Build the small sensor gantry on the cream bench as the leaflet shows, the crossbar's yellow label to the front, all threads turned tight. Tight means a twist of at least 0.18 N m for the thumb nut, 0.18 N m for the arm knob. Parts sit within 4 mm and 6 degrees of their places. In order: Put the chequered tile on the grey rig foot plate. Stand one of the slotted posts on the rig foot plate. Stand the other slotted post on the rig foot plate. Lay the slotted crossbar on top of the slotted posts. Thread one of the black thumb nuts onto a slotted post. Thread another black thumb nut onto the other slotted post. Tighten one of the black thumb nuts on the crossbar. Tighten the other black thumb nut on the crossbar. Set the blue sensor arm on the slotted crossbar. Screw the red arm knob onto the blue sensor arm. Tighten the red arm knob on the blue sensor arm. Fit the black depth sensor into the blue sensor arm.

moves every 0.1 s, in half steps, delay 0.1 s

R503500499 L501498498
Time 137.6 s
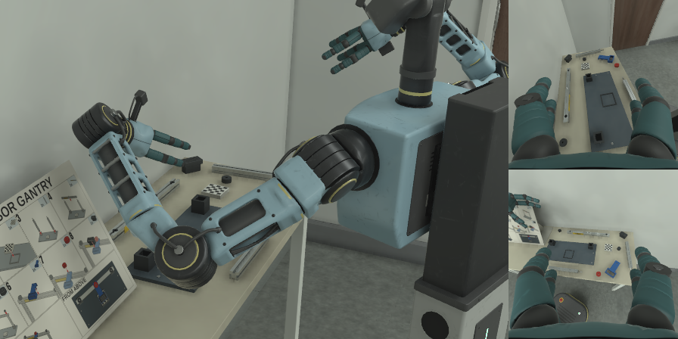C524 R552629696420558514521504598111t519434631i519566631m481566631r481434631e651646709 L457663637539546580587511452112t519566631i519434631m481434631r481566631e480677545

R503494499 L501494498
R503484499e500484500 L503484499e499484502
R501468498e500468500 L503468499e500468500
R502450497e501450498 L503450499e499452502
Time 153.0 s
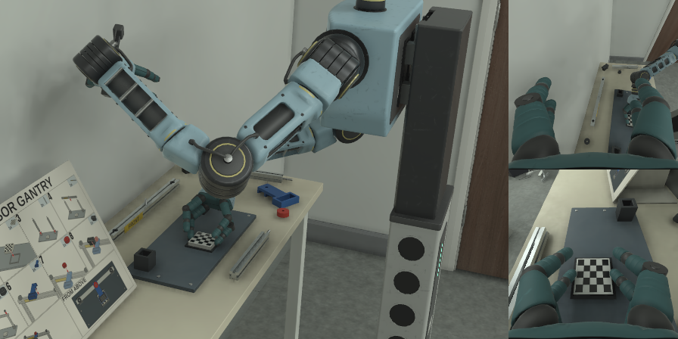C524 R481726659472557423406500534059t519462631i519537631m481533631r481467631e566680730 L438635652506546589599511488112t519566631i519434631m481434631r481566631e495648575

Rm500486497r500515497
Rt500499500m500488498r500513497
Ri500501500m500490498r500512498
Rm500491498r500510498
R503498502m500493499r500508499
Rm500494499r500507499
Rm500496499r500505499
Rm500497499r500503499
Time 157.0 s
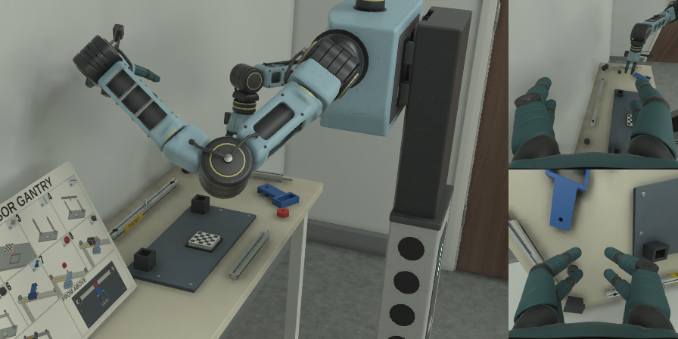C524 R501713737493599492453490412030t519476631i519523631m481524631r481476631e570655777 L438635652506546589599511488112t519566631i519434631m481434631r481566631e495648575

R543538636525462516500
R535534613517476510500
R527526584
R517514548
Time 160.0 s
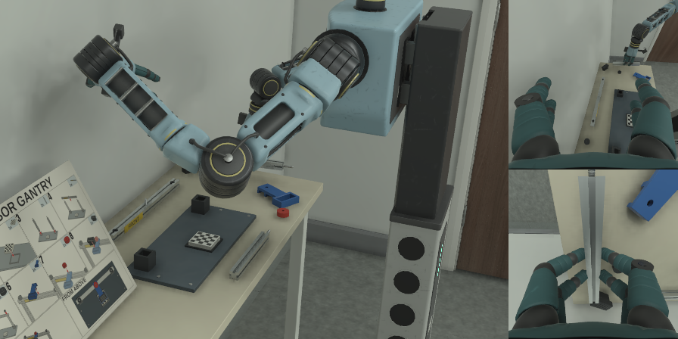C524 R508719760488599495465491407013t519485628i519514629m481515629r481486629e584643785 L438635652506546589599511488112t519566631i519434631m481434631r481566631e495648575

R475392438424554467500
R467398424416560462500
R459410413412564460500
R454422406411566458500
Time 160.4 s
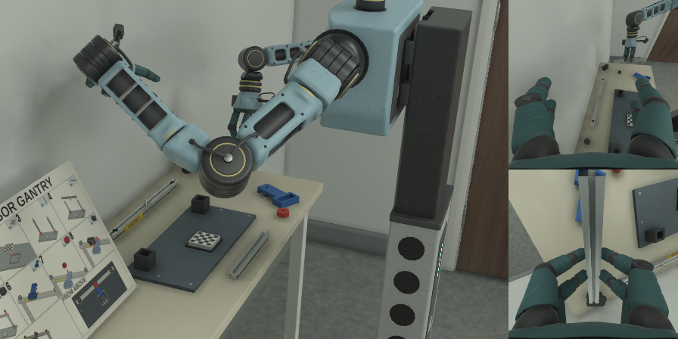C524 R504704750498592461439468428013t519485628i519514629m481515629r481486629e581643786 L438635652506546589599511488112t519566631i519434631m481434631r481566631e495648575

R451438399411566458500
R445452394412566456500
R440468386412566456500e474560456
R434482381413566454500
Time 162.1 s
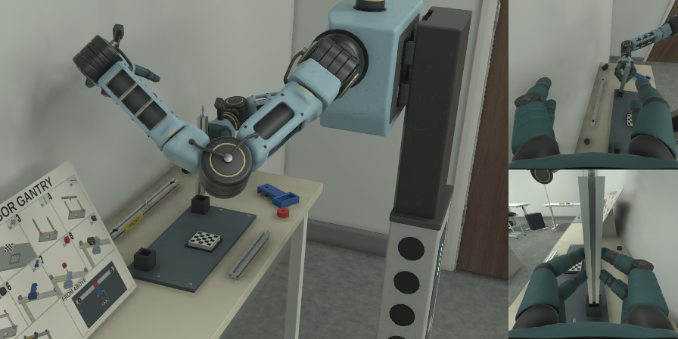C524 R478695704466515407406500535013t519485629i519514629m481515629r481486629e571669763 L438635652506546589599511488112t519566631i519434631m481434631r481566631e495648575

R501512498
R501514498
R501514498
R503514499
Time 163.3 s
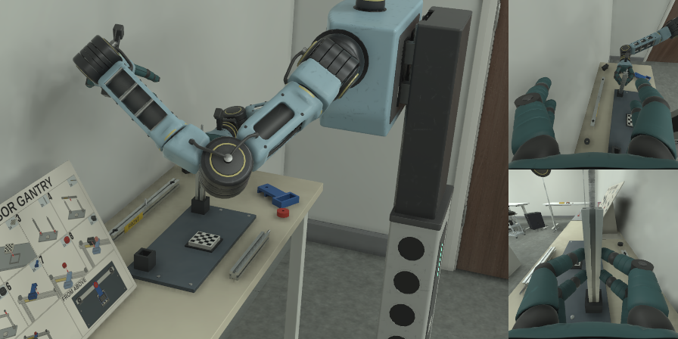C524 R478702704466515407406500535013t519485629i519514629m481515629r481486629e570670760 L438635652506546589599511488112t519566631i519434631m481434631r481566631e495648575

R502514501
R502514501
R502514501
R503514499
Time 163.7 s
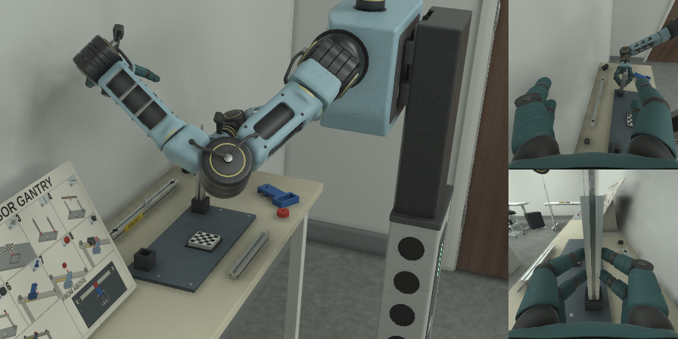C524 R478704704466515407406500535013t519485629i519514629m481515629r481486629e569671759 L438635652506546589599511488112t519566631i519434631m481434631r481566631e495648575

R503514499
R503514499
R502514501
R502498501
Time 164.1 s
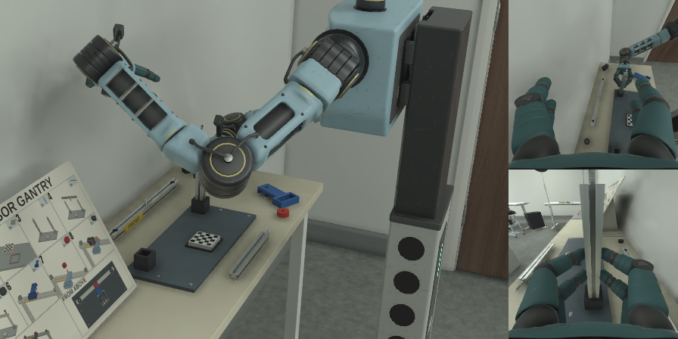C524 R478706704466515407406500535013t519485628i519515629m481515629r481486629e569671758 L439635652506546589599511488112t519566631i519434631m481434631r481566631e495648575

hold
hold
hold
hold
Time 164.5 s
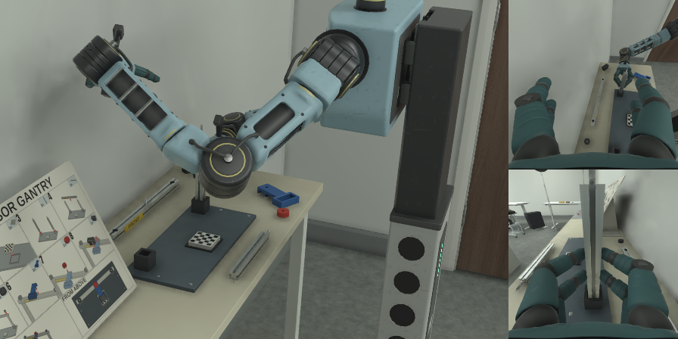C524 R478706704466515407406500535013t519485628i519515629m481515629r481485629e569671758 L438635652506546589599511488112t519566631i519434631m481434631r481566631e495648575

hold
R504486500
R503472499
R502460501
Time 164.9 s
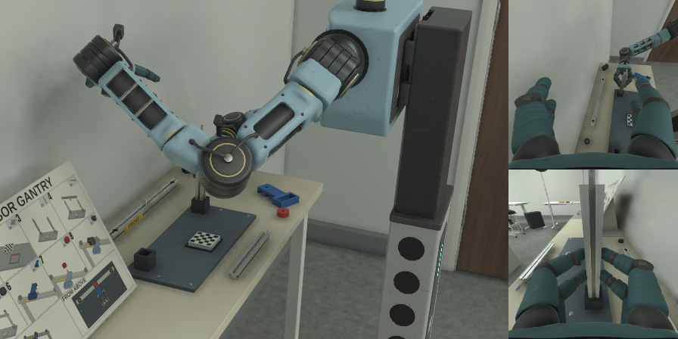C524 R478706704466516407406500535013t519485629i519514629m481515629r481486629e569671758 L438635652506546589599511488112t519566631i519434631m481434631r481566631e495648575

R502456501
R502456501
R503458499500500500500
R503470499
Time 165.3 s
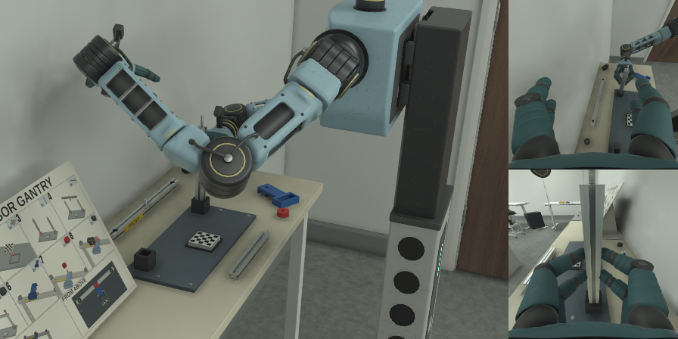C524 R478698704466516407406500535013t519485629i519514629m481515629r481486629e571670761 L438635652506546589599511488112t519566631i519434631m481434631r481566631e495648575

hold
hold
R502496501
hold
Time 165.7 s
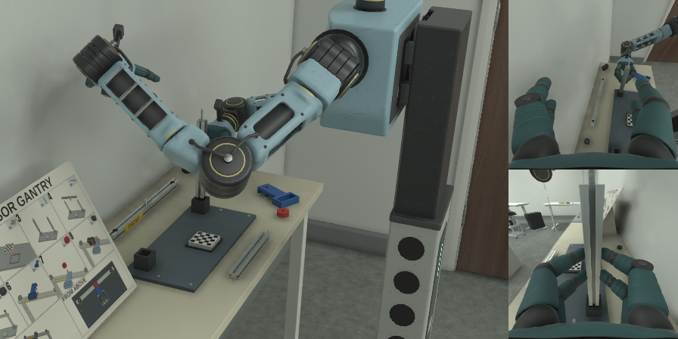C524 R478696704466516407406500535013t519485629i519514629m481515629r481486629e571669762 L438635652506546589599511488112t519566631i519434631m481434631r481566631e495648575

hold
R503502499497500501500
R504506500495502502500
R504510500495502502500
R504512500
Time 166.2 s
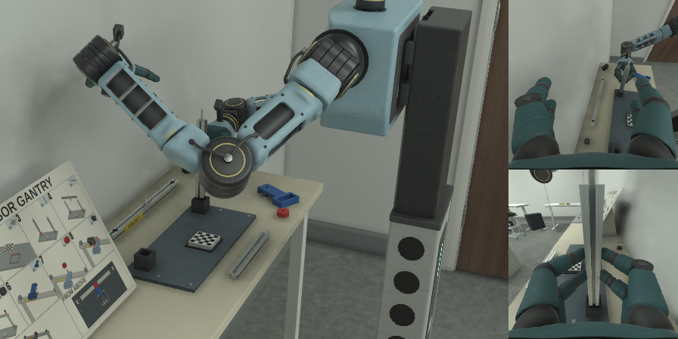C524 R478696704465514407406500535013t519485629i519514629m481515629r481486629e572670761 L438635652506546589599511488112t519566631i519434631m481434631r481566631e495648575

R502514501t500525487i500460470m500460470r500540470
R502514501
R502514501
R503514499
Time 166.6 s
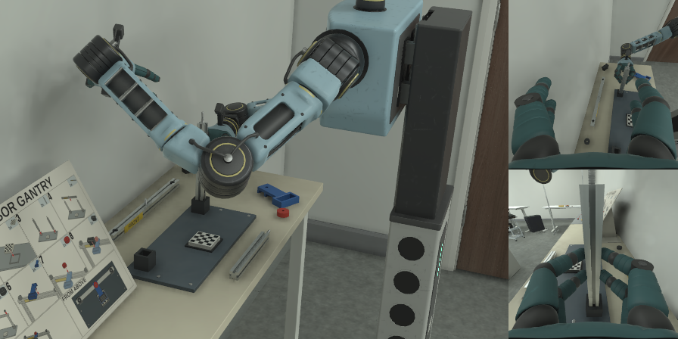C524 R478698704465513407407501536013t519485629i519514629m481515629r481486629e571670760 L438635652506546589599511488112t519566631i519434631m481434631r481566631e495648575

R503514499
R503514499
R501514498
R501514498
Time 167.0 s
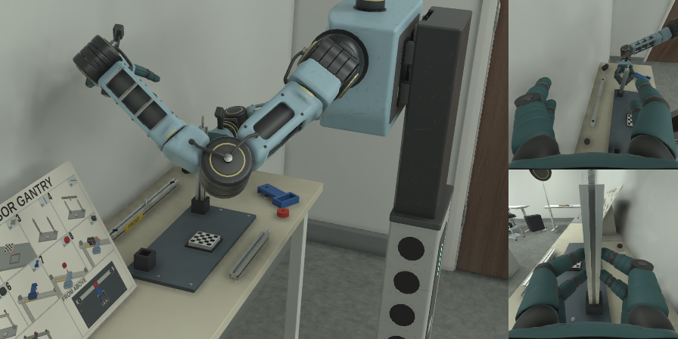C524 R478701704465513407407500536013t519485629i519514629m481515629r481486629e571671759 L438635652506546589599511488112t519566631i519434631m481434631r481566631e495648575

R503514499
R503514499
R503514499
R503514499
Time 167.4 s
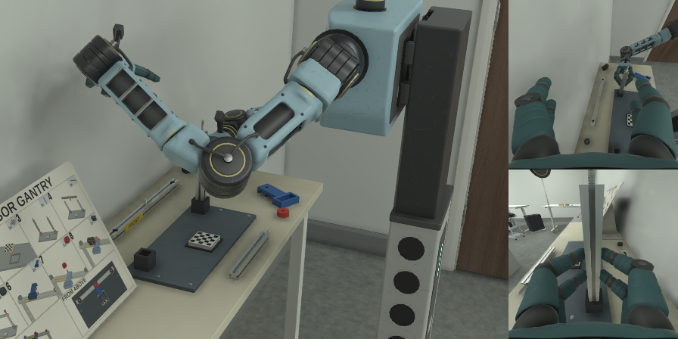C524 R478703704465513407407500536013t519485629i519514629m481515629r481486629e570671758 L438635652506546589599511488112t519566631i519434631m481434631r481566631e495648575

R503514499
R502514501
R500514500
R500512500
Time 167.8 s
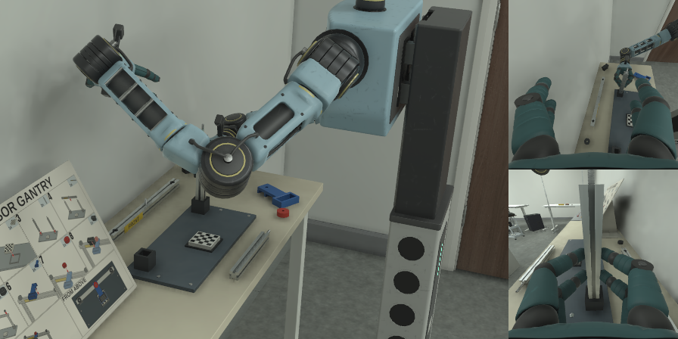C524 R478706704465513407407500536013t519485629i519514629m481515629r481486629e570672757 L438635652506546589599511488112t519566631i519434631m481434631r481566631e495648575

hold
R502498501
hold
hold
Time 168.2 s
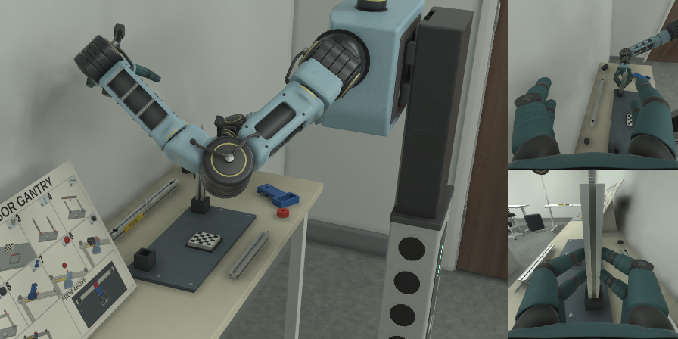C524 R478706704465513407407500536013t519485629i519514629m481515629r481486629e569672757 L438635652506546589599511488112t519566631i519434631m481434631r481566631e495648575

hold
hold
hold
R503486499
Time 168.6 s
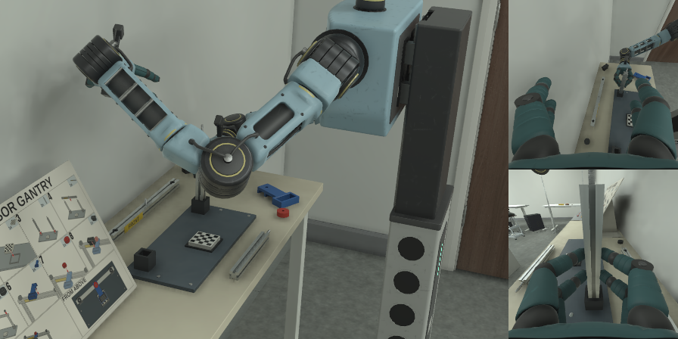C524 R478706704465514407407501536013t519485629i519514629m481515629r481486629e570672757 L438635652506546589599511488112t519566631i519434631m481434631r481566631e495648575

R503472499
R503458499499500502500
R503454499
R503454499
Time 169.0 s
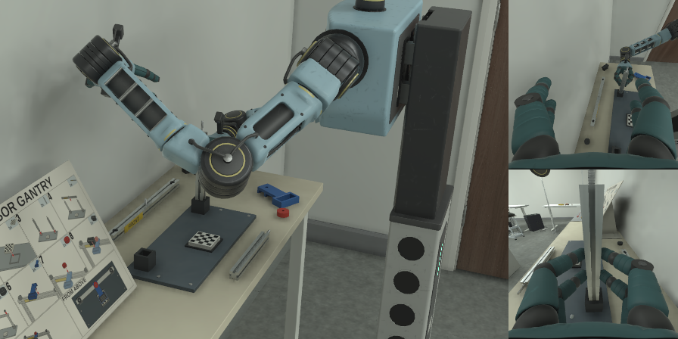C524 R478703704465514407407500536013t519485629i519514629m481515629r481486629e571671758 L438635652506546589599511488112t519566631i519434631m481434631r481566631e495648575

R502458501
R502470501
hold
hold
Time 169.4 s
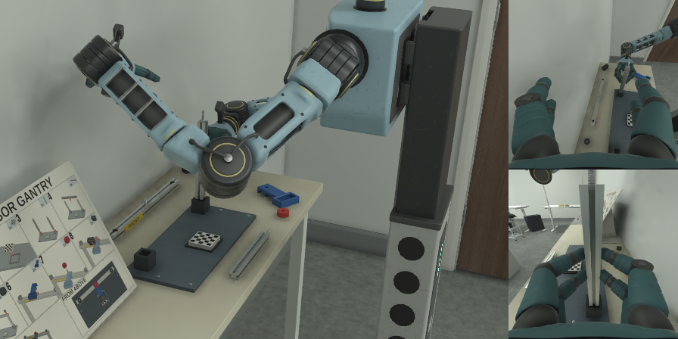C524 R478696704465513407407500536013t519485629i519514629m481515629r481486629e572670761 L438635652506546589599511488112t519566631i519434631m481434631r481566631e495648575

hold
hold
R503500499
R503504499
R504508497
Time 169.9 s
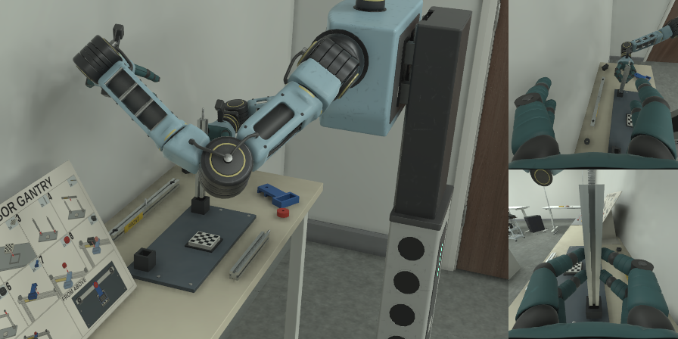C524 R478696704465513407407500536013t519485629i519514629m481515629r481486629e572670761 L438635652506546589599511488112t519566631i519434631m481434631r481566631e495648575

R502510497501498498500
R501512498
R502514501
R502514501500500500500
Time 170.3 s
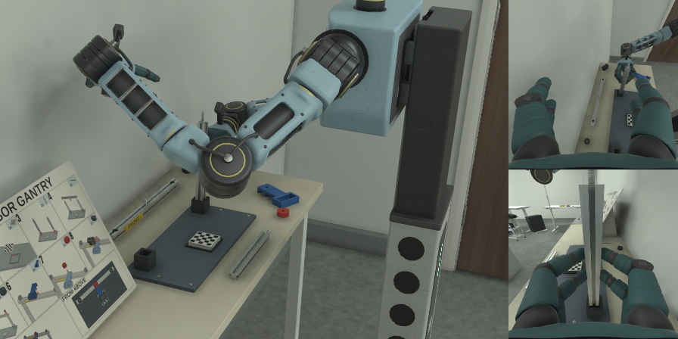C524 R478697703466513407406501535013t519485629i519514629m481515629r481486629e571671760 L438635652506546589599511488112t519566631i519434631m481434631r481566631e495648575

R502498501
hold
hold
hold
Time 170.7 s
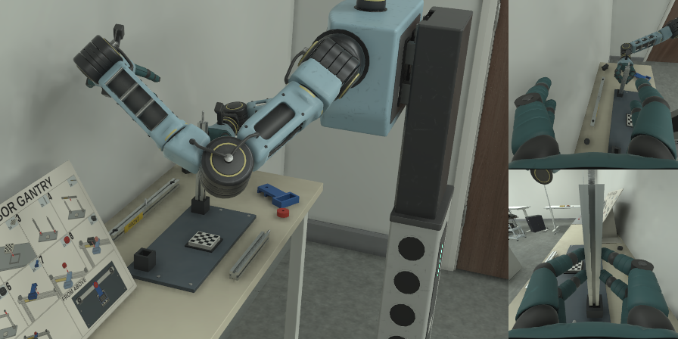C524 R478697703466513407406501535013t519485629i519514629m481515629r481486629e571671760 L438635652506546589599511488112t519566631i519434631m481434631r481566631e495648575

hold
hold
hold
R502500501500502500500
R503502499500506500500
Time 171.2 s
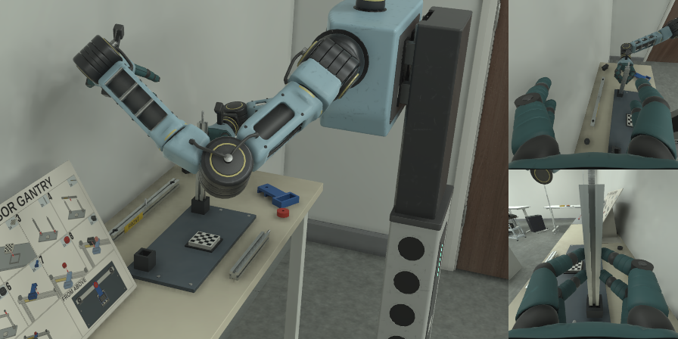C524 R478697703465513407406501535013t519485629i519514629m481515629r481486629e571671760 L438635652506546589599511488112t519566631i519434631m481434631r481566631e495648575

R504502500500510500500
R504502500500512500500
R504502500500512500500
R503502499500512500500
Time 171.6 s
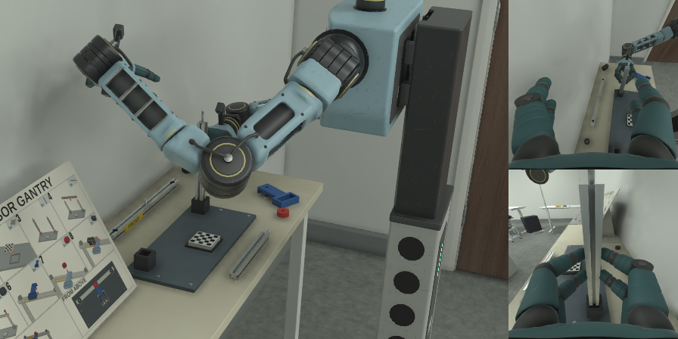C524 R478697703461513409408501539013t519485629i519514629m481515629r481486629e574671760 L438635652506546589599511488112t519566631i519434631m481434631r481566631e495648575

R503502499500510500500
R503502499500510500500
R504504500500508500500
R504504500500508500500
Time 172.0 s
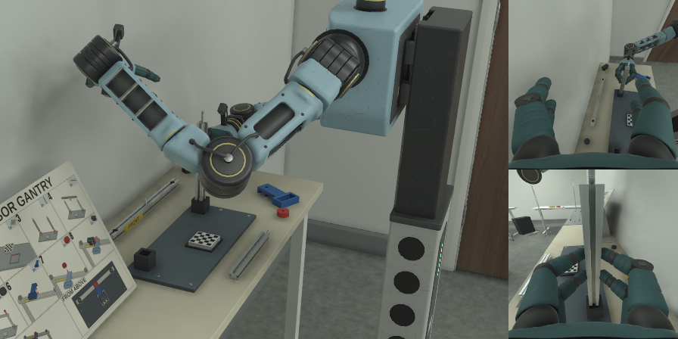C524 R478697703456513411410501544013t519485629i519514629m481515629r481486629e576671760 L438635652506546589599511488112t519566631i519434631m481434631r481566631e495648575

Rt500525488r500540469
R502502501
hold
hold
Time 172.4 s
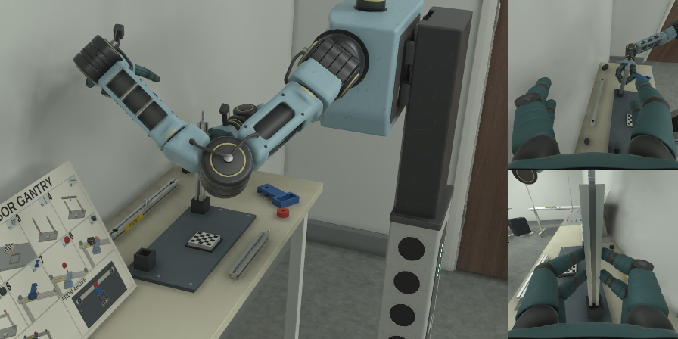C524 R478697703453513413412501547013t519485629i519514629m481515629r481486629e578672759 L438635652506546589599511488112t519566631i519434631m481434631r481566631e495648575

hold
R502504501502492501500
R502504501502486501500
R499502502500480500500
R499504502501478498500
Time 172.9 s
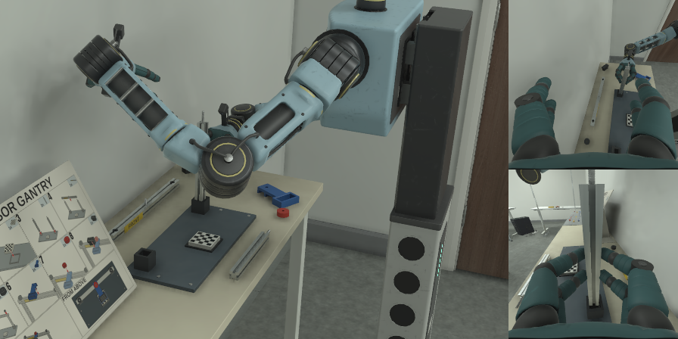C524 R478697703458513410409500542013t519485629i519514629m481515629r481486629e575671759 L438635652506546589599511488112t519566631i519434631m481434631r481566631e495648575

R499504502501478498500
R502502501503482499500
R502502501503484499500
R502502501501486498500
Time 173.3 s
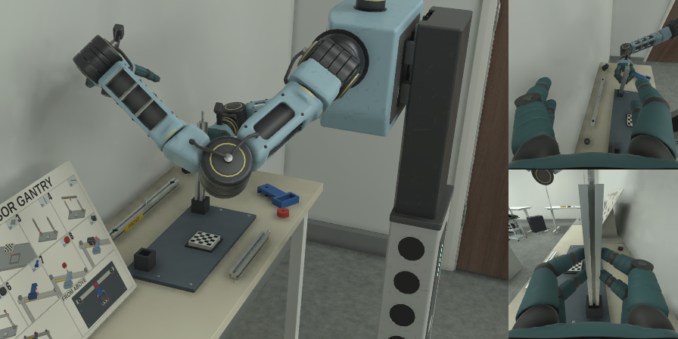C524 R478697703468513406405501532013t519485629i519514629m481515629r481486629e570671759 L438635652506546589599511488112t519566631i519434631m481434631r481566631e495648575

R502502501500488500500
R502504501500490500500
R502502501500490500500
R502502501501490498500
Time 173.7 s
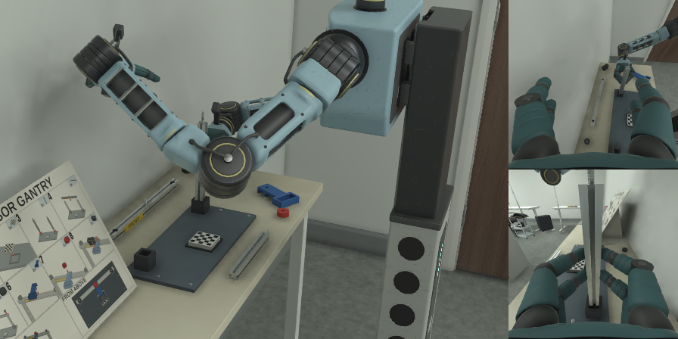C524 R478697703473512404404501527013t519485629i519514629m481515629r481486629e567670759 L438635652506546589599511488112t519566631i519434631m481434631r481566631e495648575

R502502501503490499500
hold
hold
hold
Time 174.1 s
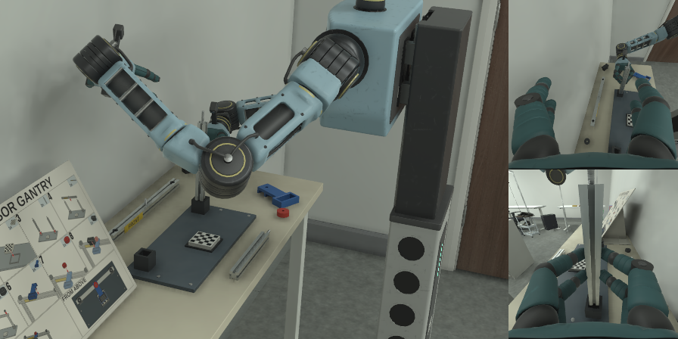C524 R478697703477513403403500523013t519485629i519514629m481515629r481486629e564670759 L438635652506546589599511488112t519566631i519434631m481434631r481566631e495648575

R502502501501498498500
R502496501
R504490500
R504488500
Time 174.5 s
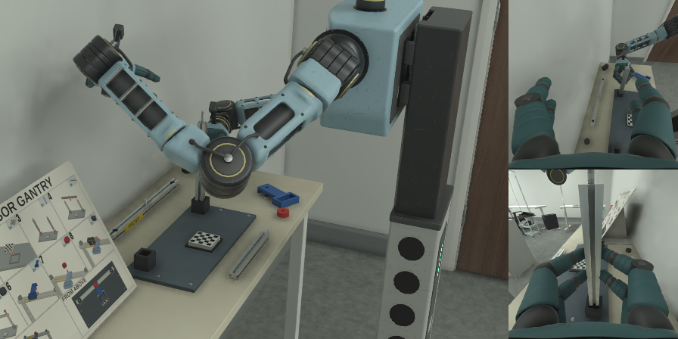C524 R478697703478513403402501522013t519485629i519514629m481515629r481486629e564669759 L438635652506546589599511488112t519566631i519434631m481434631r481566631e495648575

hold
hold
hold
hold
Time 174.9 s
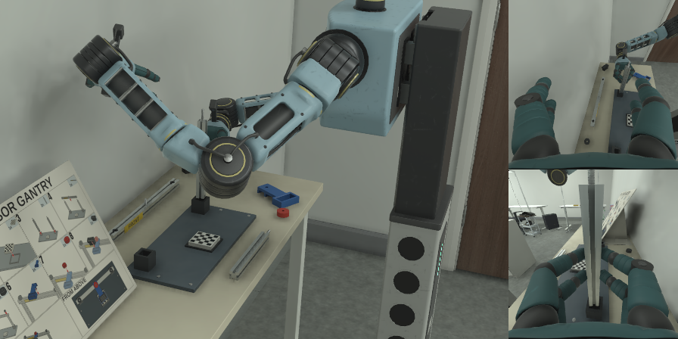C524 R478696703479514403402501522013t519485629i519514629m481515629r481486629e564669760 L438635652506546589599511488112t519566631i519434631m481434631r481566631e495648575

R502500501499508502500
R503498502499516502500
R504498500500522500500
R504498500500522500500
R503498502502518501500
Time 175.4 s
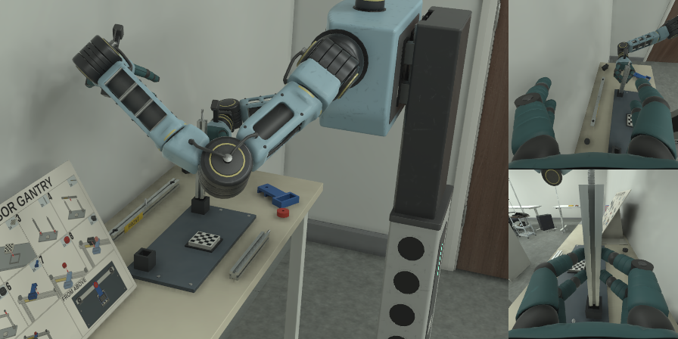C524 R478696703471514405405501530013t519485629i519514629m481515629r481486629e570670760 L438635652506546589599511488112t519566631i519434631m481434631r481566631e495648575

hold
hold
hold
R503498499
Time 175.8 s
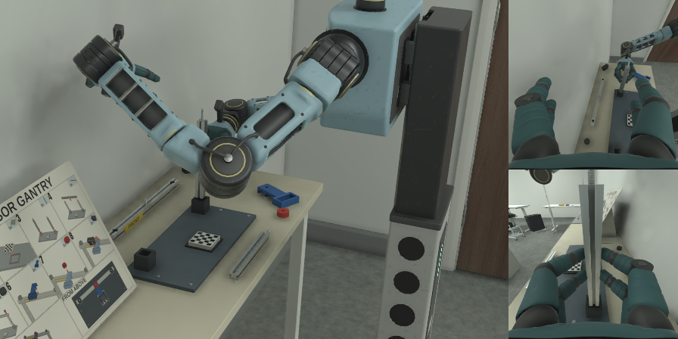C524 R478696704465514407407500536013t519485629i519514629m481515629r481486629e572671760 L438635652506546589599511488112t519566631i519434631m481434631r481566631e495648575

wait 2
R504500497
R502502497498500499500
R502506497
R503510499
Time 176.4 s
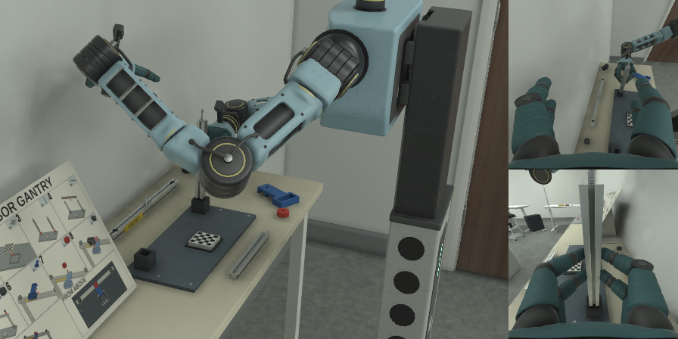C524 R478696703465514407407501536013t519485629i519514629m481515629r481486629e572671760 L438635652506546589599511488112t519566631i519434631m481434631r481566631e495648575

R502512501
R503514502
R502516501
R502498501500500500500
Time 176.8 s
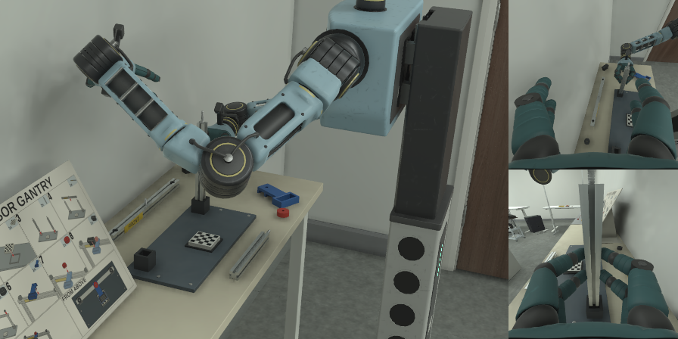C524 R478697703465513407407501536013t519485629i519514629m481515629r481486629e571671759 L439635652506546589599511488112t519566631i519434631m481434631r481566631e495648575

hold
hold
hold
hold
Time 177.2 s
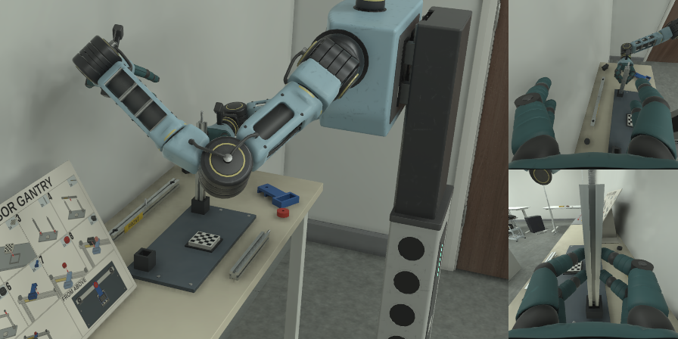C524 R478697703465513407407501536013t519485629i519514629m481515629r481485629e572671759 L438635652506546589599511488112t519566631i519434631m481434631r481566631e495648575

hold
R503498502502500501500
R503496504
hold
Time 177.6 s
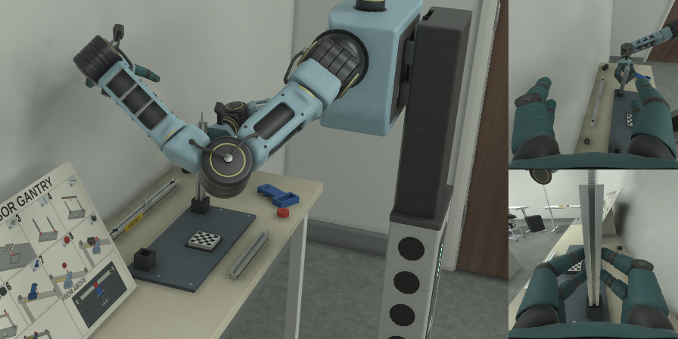C524 R478697703465514407407501536013t519485629i519514629m481515629r481486629e572671759 L438635652506546589599511488112t519566631i519434631m481434631r481566631e495648575

R503496504
hold
hold
hold
R502500501
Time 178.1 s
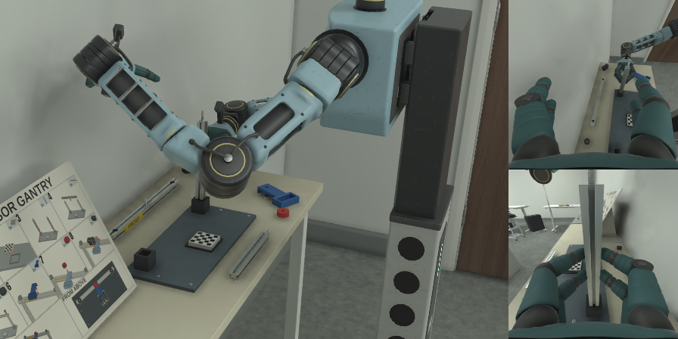C524 R478697704465514407407501536013t519485629i519514629m481515629r481486629e572671760 L438635652506546589599511488112t519566631i519434631m481434631r481566631e495648575

R502504501
R502508501
R502512501
R502514501
R503514499
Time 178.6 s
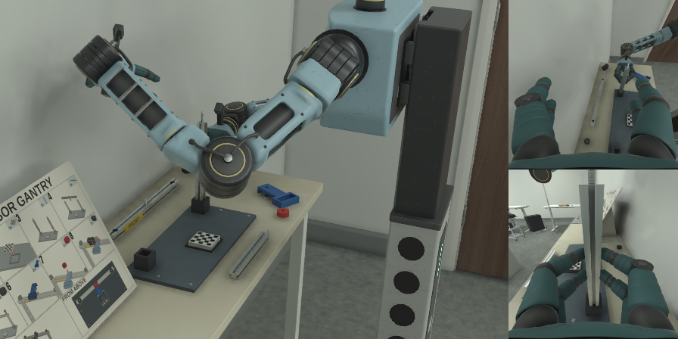C524 R478698704465514407407501536013t519485629i519514629m481515629r481486629e571671759 L438635652506546589599511488112t519566631i519434631m481434631r481566631e495648575

R503514499
R503514499
R502514501
R502514501
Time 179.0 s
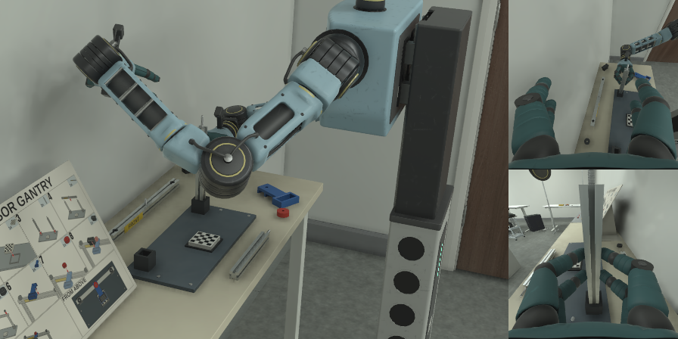C524 R478701704465514407407501536013t519485629i519514629m481515629r481486629e571672758 L438635652506546589599511488112t519566631i519434631m481434631r481566631e495648575

R502514501
R502514501
R502514501
R502512501
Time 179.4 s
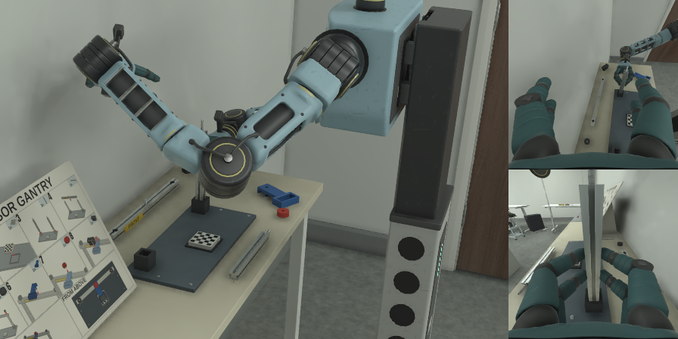C524 R478703704465514407407501536013t519485629i519514629m481515629r481486629e570672757 L438635652506546589599511488112t519566631i519434631m481434631r481566631e495648575

R502512501
R502514501
hold
R503506499
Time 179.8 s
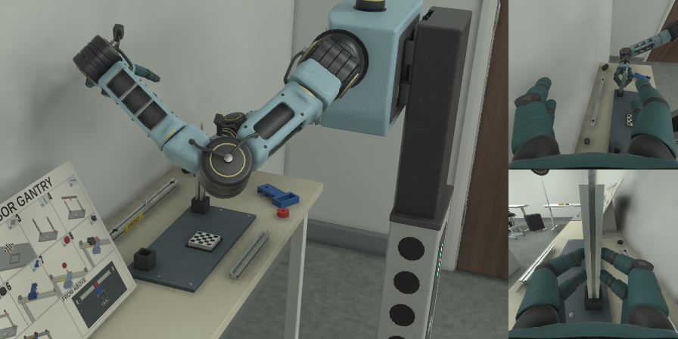C524 R478705704465514407407501536013t519485629i519514629m481515629r481485629e570673756 L438635652506546589599511488112t519566631i519434631m481434631r481566631e495648575

hold
hold
R502498501
hold
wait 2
